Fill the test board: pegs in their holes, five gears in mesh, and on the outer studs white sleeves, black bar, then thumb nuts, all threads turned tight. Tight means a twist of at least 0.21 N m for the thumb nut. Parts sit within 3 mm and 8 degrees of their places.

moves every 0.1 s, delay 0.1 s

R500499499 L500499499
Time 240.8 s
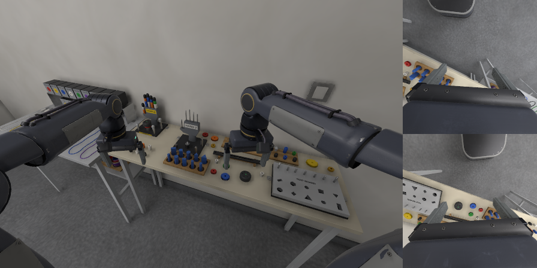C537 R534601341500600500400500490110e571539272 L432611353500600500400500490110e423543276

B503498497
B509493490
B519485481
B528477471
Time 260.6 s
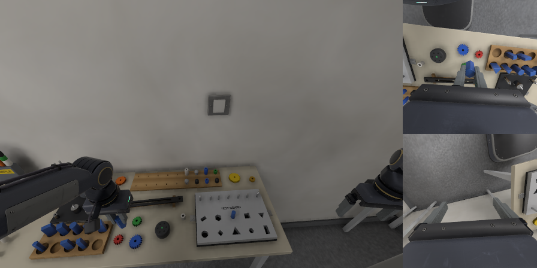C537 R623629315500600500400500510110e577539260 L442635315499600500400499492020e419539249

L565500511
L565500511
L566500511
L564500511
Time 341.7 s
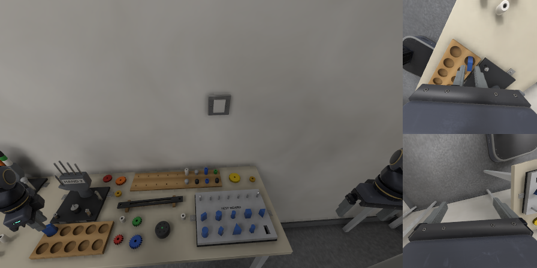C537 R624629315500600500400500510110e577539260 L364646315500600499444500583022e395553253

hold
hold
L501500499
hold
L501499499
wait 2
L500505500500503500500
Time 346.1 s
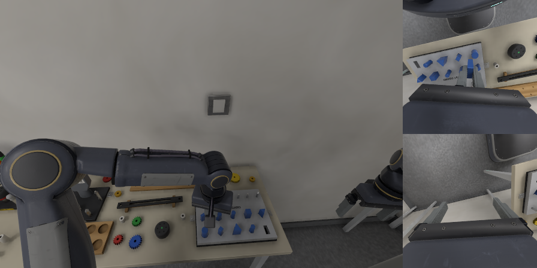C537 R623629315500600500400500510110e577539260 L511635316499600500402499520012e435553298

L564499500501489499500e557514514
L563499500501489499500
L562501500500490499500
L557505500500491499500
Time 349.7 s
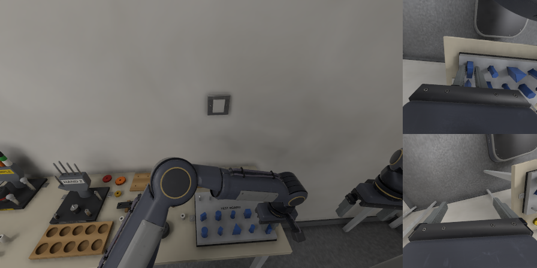C537 R623629315500600500400500510110e576539260 L558654317500600500400500492022e484572306

hold
L498487499
L494475499
L478471501
L460475502500500500507e461479502
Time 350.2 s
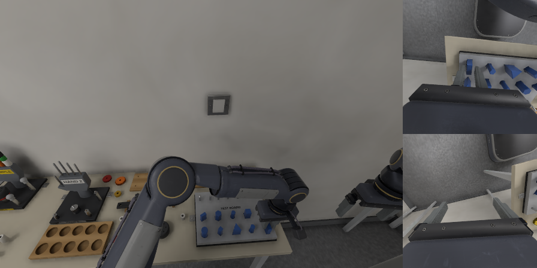C537 R623629315500600500400500510110e576539260 L557649317500600500400500492022e482570305

L445484504e449479503
L438493504e445481500
L435498504e443482496
L435499503500500500506e444484492
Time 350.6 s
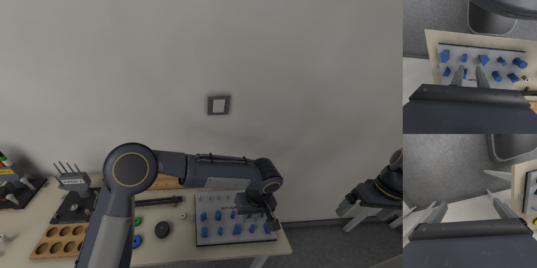C537 R623629315500600500400500510110e577539260 L533642319500600500400500492029e456559305

L433500504e444486488
L434500504
L435499504
L434499504499500500505
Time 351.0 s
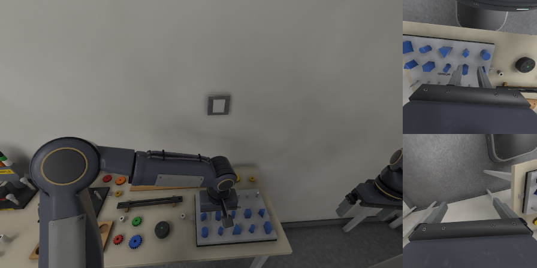C537 R623629315500600500400500510110e577539260 L509642321501600501400501492035e438554300

L434499504
L435500504500500501500e460493468
L435500504e464494466
L434499504500500501505
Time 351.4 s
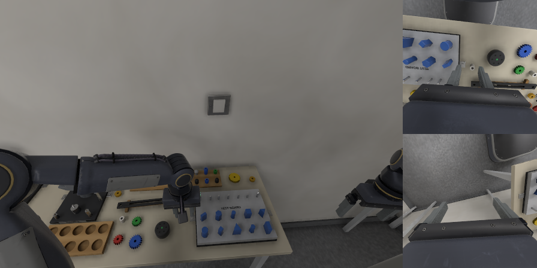C537 R623629315500600500400500510110e577539260 L478642323501600500400501492040e416550283

L434499504
L437501505
L442506504500501500500
L449513503
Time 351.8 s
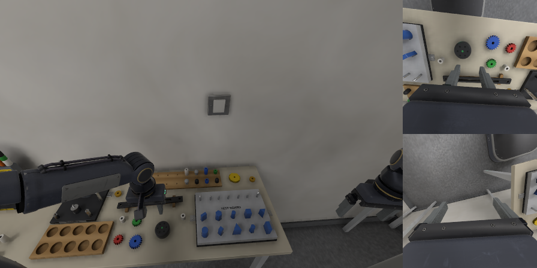C537 R623629315500600500400500510110e577539260 L451643325500600500400500492045e408547269

L464522502
L480529501
L492528500e490512516
L498521499
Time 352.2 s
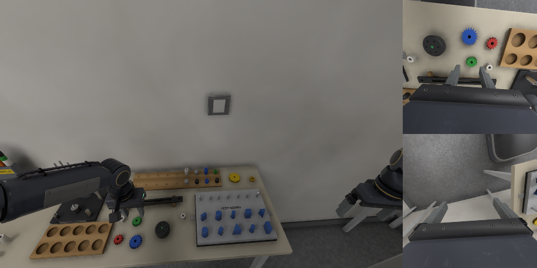C537 R623629315500600500400500510110e577539260 L437653326501600500400501493045e404550271

L501511499
L501503499
hold
hold
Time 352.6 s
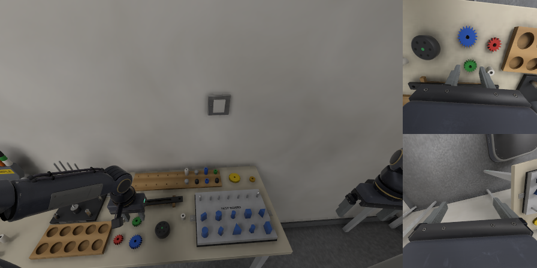C537 R623629315500600500400500510110e577539260 L438657326500600500400500493045e403552273

hold
hold
L500500500
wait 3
L499504499500491500500
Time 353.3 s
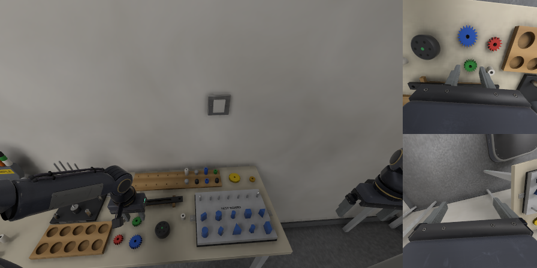C537 R623629315500600500400500510110e577539260 L438657326500600500400500493045e403552273

L499510499500483500500
L499514499500486500500
L500513498500494500460
L500508498500498500460
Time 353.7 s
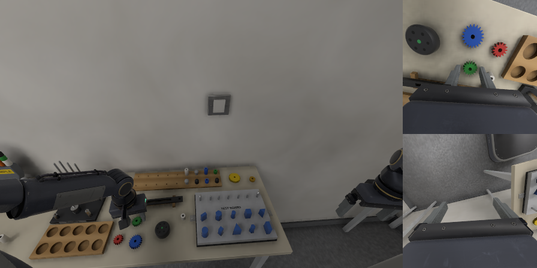C537 R623629315500600500400500510110e577539260 L437662326500600500403500476045e404553276

L500502499500499500460
L500499500500500500460
hold
hold
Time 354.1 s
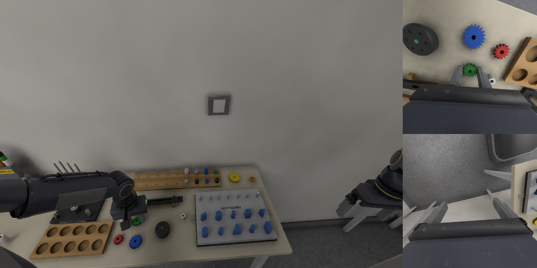C537 R623629315500600500400500510110e577539260 L437663326500600500403500475034e403554277

L499498499
L499488499
L500475499
L501464499
L505459500500501500500
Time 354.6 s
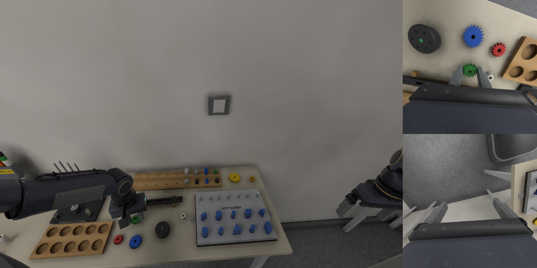C537 R624629315500600500400500510110e577539260 L438656326500600500403500475034e405550271

L520464504500504500500
L537473508500508500500
L551484510500510500500e506507528
L558493512500512500500
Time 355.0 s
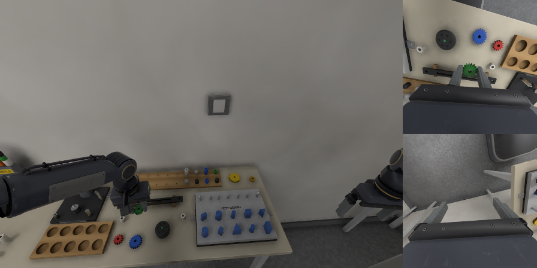C537 R623629315500600500400500510110e577539260 L446643328500600500402500481034e408548270

L560499513500512500500
L563500513500512500500
L562500512501512500500
L564499512501513499500e534517542
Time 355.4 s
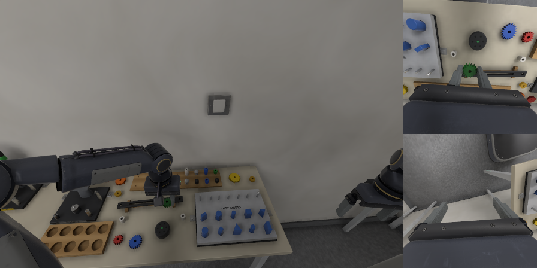C537 R623629315500600500400500510110e577539260 L471642333499600499400499498034e415553288

L562499512500513499500e537519538
L561500513500512499500e542519535
L562500513501512500500e547519530
L563499513501513500500e550520526
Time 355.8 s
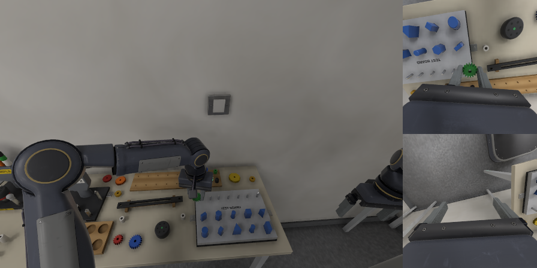C537 R623629315500600500400500510110e577539260 L502642340500600499402500519034e437563308

L560500512501512499500e551521520
L559501512500512499500e552523515
L551506511500510499500e548523511
L543511509501509499500e542523508
